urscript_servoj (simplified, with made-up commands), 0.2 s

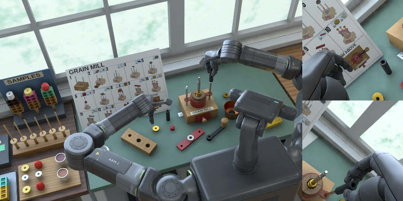R joints 97 35 -75 100 63 -87 57, 550 -114 244, 0 -1 -100, 100 9 0, 9, tips 15 33 124, 24 57 126, 6 59 125, -10 42 56, -22 41 51. L joints 100 51 -104 111 59 -53 63, 522 164 106, 0 -9 -100, -98 20 -2, 49, tips 15 -3 125, 15 -90 126, 6 -43 74, -10 -41 66, -21 -40 59. Torso joints 255. Base. Camera -461 348 1387, 63 -12 -77, -27 -96 -7
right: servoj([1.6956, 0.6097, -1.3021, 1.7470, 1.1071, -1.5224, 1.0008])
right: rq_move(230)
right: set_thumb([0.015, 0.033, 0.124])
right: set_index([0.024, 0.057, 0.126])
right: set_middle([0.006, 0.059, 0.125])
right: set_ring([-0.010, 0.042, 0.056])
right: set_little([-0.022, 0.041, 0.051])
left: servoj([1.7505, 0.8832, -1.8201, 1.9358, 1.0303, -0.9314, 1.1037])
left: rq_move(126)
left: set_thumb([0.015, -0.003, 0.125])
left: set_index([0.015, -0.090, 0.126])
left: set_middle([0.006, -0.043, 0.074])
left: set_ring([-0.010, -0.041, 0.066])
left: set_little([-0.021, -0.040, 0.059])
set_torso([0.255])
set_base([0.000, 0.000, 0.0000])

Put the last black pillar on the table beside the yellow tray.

right: servoj([1.7180, 0.6270, -1.2785, 1.7255, 1.1377, -1.5381, 0.9573])
right: rq_move(255)
right: set_thumb([0.016, 0.041, 0.122])
right: set_index([0.023, 0.053, 0.124])
right: set_middle([0.006, 0.055, 0.124])
right: set_little([-0.021, 0.040, 0.052])
left: servoj([1.7325, 0.9848, -1.8051, 1.9934, 0.9793, -0.9861, 1.2347])
left: rq_move(121)
left: set_thumb([0.015, -0.002, 0.124])
left: set_index([0.015, -0.092, 0.125])
left: set_ring([-0.010, -0.040, 0.065])
set_base([0.000, 0.000, 0.0004])
